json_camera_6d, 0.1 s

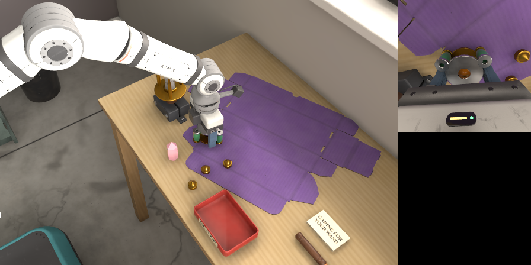R 20 5 1161, 1 62 78, 42 71 -57, 61. Camera 926, -1 -62 -78
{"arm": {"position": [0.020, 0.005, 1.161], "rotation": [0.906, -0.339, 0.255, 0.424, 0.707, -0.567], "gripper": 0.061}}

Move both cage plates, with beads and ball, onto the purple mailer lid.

{"arm": {"position": [0.020, 0.006, 1.162], "rotation": [0.905, -0.340, 0.255, 0.425, 0.707, -0.565], "gripper": 0.076}}
